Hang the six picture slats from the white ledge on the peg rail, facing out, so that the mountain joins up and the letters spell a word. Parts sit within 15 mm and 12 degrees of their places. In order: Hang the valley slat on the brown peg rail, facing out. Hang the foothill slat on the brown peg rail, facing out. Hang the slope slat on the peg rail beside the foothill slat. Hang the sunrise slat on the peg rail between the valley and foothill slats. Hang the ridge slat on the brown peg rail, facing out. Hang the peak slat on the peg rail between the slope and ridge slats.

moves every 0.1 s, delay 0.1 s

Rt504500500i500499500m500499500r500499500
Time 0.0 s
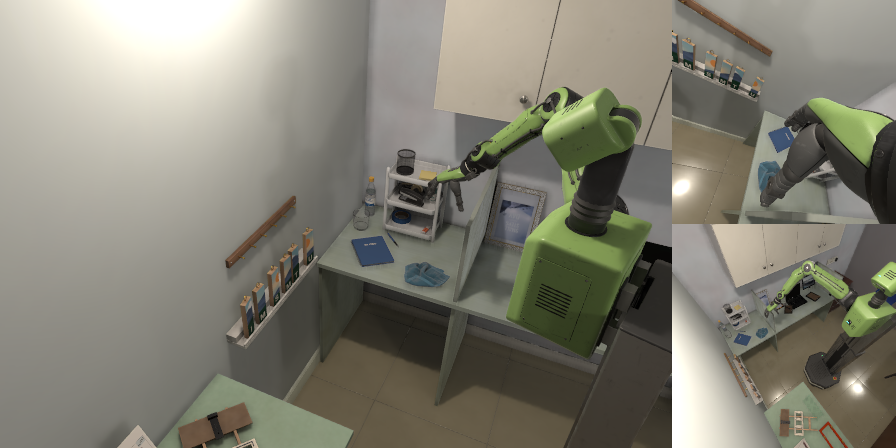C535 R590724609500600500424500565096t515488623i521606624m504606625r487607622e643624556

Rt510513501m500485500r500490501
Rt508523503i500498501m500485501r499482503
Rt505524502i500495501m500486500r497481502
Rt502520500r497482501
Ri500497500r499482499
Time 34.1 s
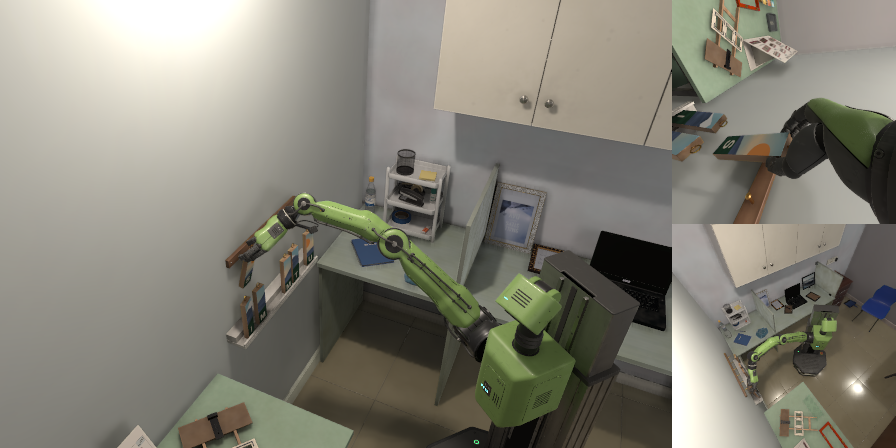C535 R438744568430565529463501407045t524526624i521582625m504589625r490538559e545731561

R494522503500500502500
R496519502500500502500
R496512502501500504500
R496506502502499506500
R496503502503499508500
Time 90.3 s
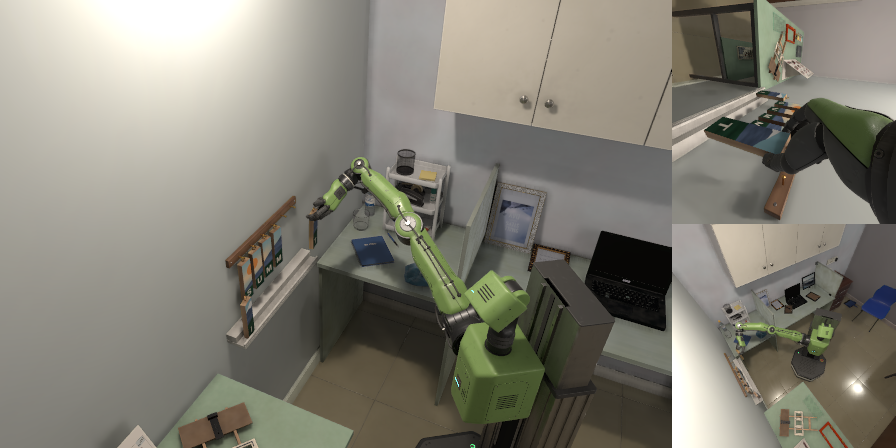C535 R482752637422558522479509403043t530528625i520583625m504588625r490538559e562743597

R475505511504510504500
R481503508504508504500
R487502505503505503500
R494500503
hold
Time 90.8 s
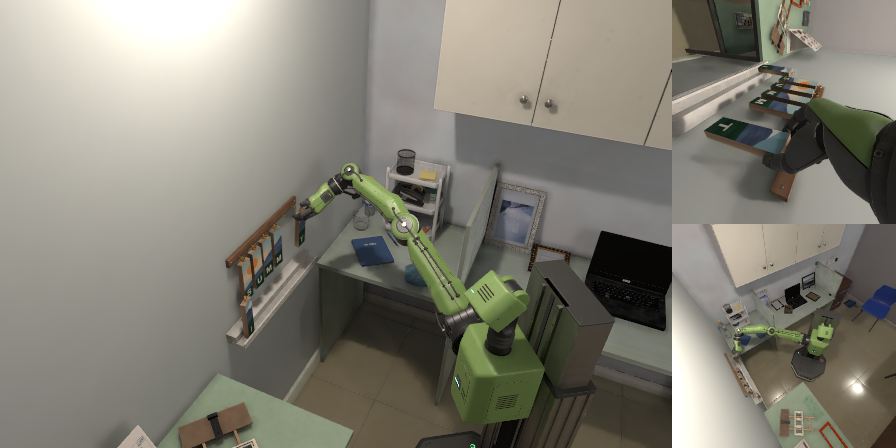C535 R471755642424553537464512408043t530528625i520583625m504588625r490538559e560743596

hold
hold
R499500500501500502500
R498501501501499504500
R496501503502498507500
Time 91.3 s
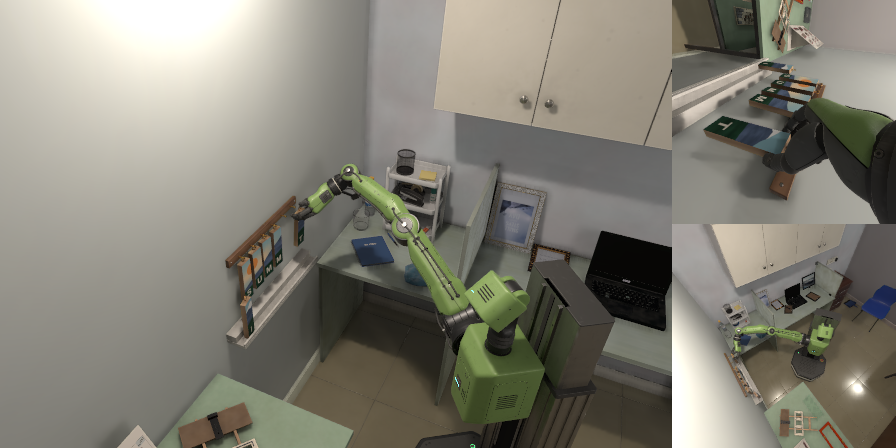C535 R471755643423552538463513408043t530528625i520583625m504588625r490538559e560743596

R494500504504497510500
R492501504505498511500
R492502504506499511500
R493502503505500509500
R496501501503500506500
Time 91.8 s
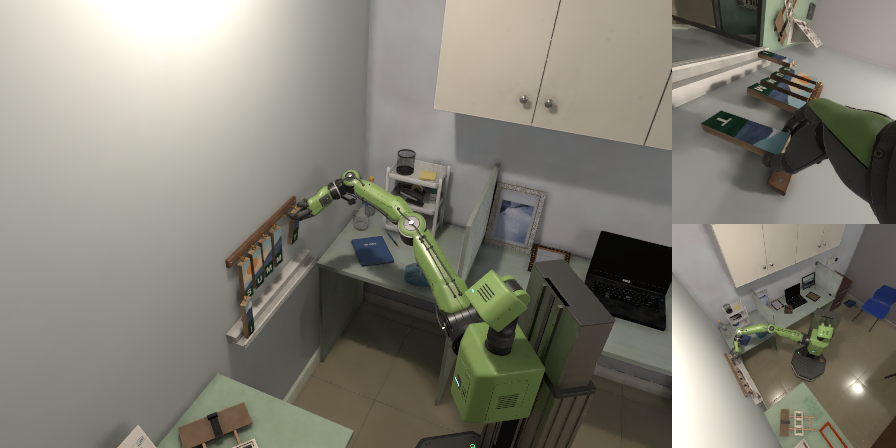C535 R467755645415536538464513408043t530528625i520583625m504588625r490538559e566745601

R498501500500501501500
R500501499498502497500
R500500499497502495500
R501500499497502496500
hold
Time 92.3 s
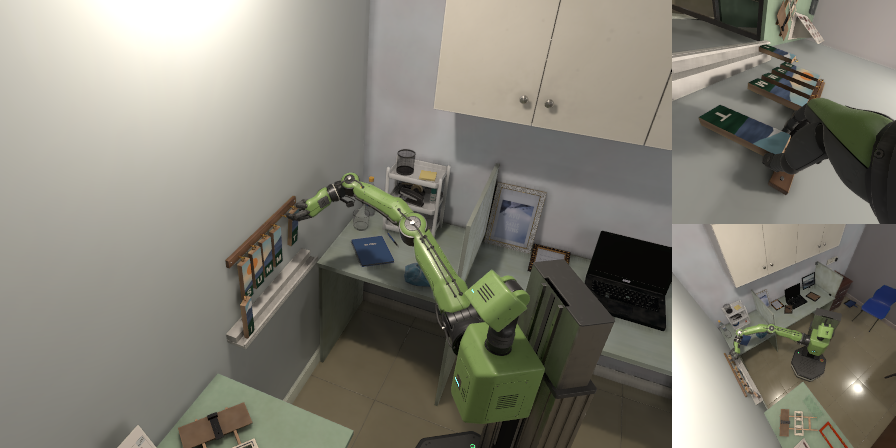C535 R466756645415535540462513408043t530528625i520583625m504588625r490538559e566746601

hold
R500500499
hold
hold
hold
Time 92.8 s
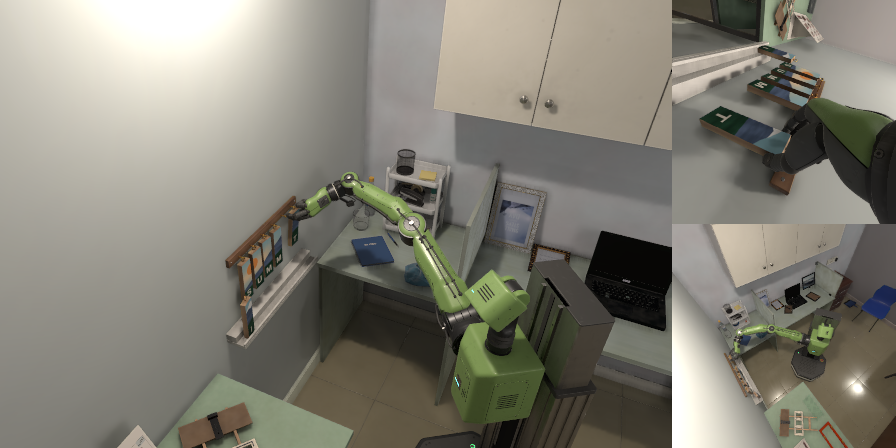C535 R466756645416537540461512409043t530528625i520583625m504588625r490538559e565745600

Rt496487499i500508500
Rt494479498i500513500
Rt494482498i500515499
R500500500t497493500i500504500
Rt500506501i500496500
Rt501510502i500493501
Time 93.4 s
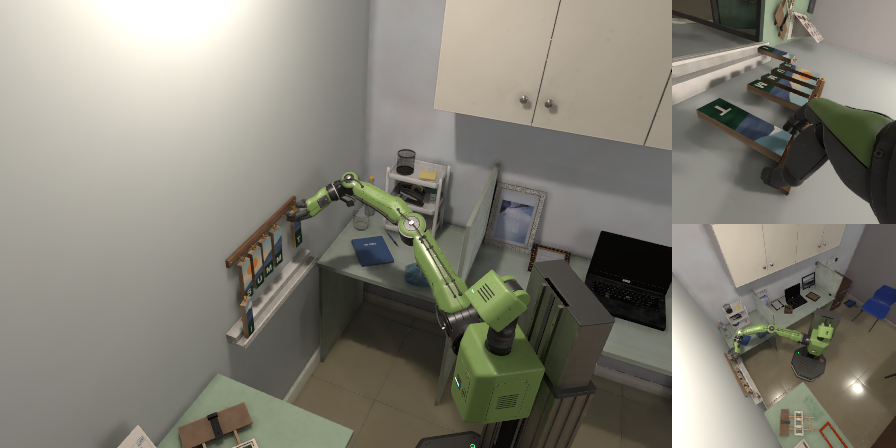C535 R466756645416537540461512409068t524510623i520597625m504588625r490538559e565745600

Rt501509501i501495500
Rt500505500
hold
hold
hold
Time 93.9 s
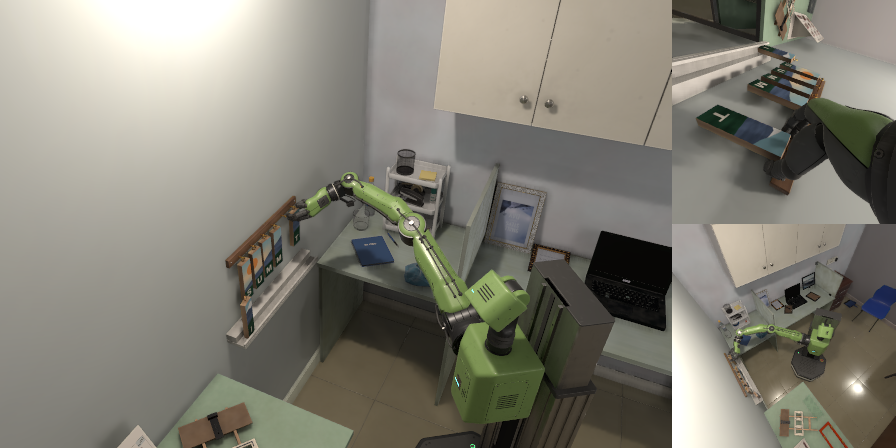C535 R466756645416537540461512409053t525521624i521589625m504588625r490538559e565745600

hold
hold
hold
R501497500498501501500
R501494500496502502500
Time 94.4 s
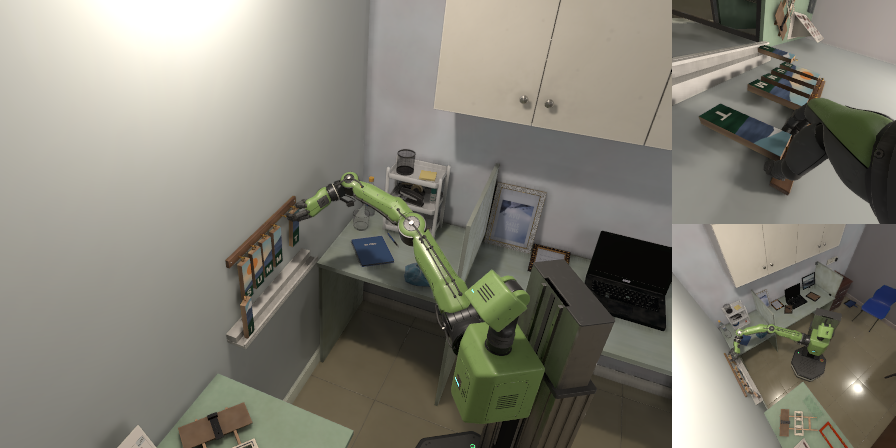C535 R466756645416537540461512409053t525521624i521589625m504588625r490538559e565745600

R502490499496502502500
R504488498496501502500
R510487496495498500500
R516490494495495498500
R519494490494492496500
